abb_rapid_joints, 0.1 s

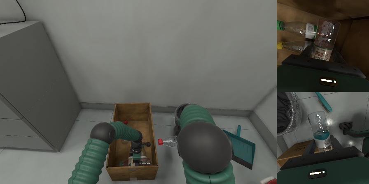R joints -32 31 -44 112 29 48 60, 460 -223 379, 0 0 -100, -100 -4 0, 57. L joints -8 77 21 81 -23 42 -53, 426 17 106, -27 -1 -96, -96 -3 27, 69. Torso joints 73. Base. Camera 116 1 1067, 74 1 -67, 2 -100 0
T_ROB_R: MoveAbsJ [-31.8,31.2,-43.7,112.0,28.7,48.0,60.4], vmax, fine, tool0;
T_ROB_R: g_MoveTo 56.7;
T_ROB_L: MoveAbsJ [-7.7,76.6,20.6,80.9,-23.5,41.6,-52.7], vmax, fine, tool0;
T_ROB_L: g_MoveTo 68.8;
Set_torso [73.2];
Set_base [0.0,0.0,0.0];

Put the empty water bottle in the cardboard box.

T_ROB_R: MoveAbsJ [-31.8,31.2,-43.6,112.0,28.7,48.0,60.3], vmax, fine, tool0;
T_ROB_R: g_MoveTo 54.9;
T_ROB_L: MoveAbsJ [-7.7,76.7,20.6,80.7,-23.5,41.7,-52.7], vmax, fine, tool0;
T_ROB_L: g_MoveTo 86.8;
Set_base [0.1,0.1,0.0];
